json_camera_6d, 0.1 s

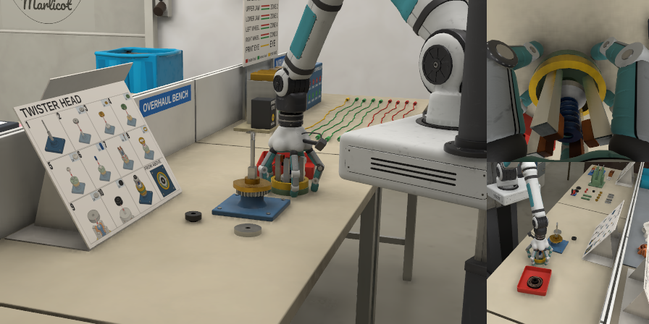R 112 56 1763, -1 97 24, -98 -5 18, 103, tips 0 -60 147, 55 -18 147, 35 48 147, -35 48 147, -55 -18 147. Camera 490, 1 -97 -24
{"arm": {"position": [0.112, 0.056, 1.763], "rotation": [-0.186, 0.235, -0.954, -0.982, -0.051, 0.179], "gripper": 0.103, "thumb": [0.000, -0.060, 0.147], "index": [0.055, -0.018, 0.147], "middle": [0.035, 0.048, 0.147], "ring": [-0.035, 0.048, 0.147], "little": [-0.055, -0.018, 0.147]}}

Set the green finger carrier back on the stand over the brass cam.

{"arm": {"position": [0.113, 0.056, 1.763], "rotation": [-0.186, 0.236, -0.954, -0.982, -0.048, 0.180], "gripper": 0.095, "thumb": [0.000, -0.056, 0.147], "index": [0.050, -0.017, 0.147], "middle": [0.032, 0.044, 0.147], "ring": [-0.032, 0.044, 0.147], "little": [-0.050, -0.016, 0.147]}}
